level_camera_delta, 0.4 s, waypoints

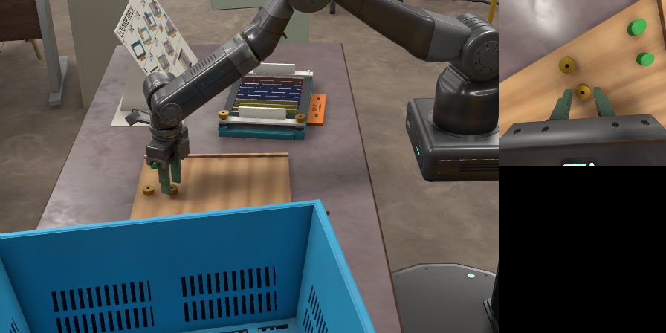R -196 913 1414, 0 100 0, 39 0 92, 38. Base. Camera 951, -1 53 85, 100 2 0

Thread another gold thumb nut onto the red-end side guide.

R500513500500501500500 B499500500
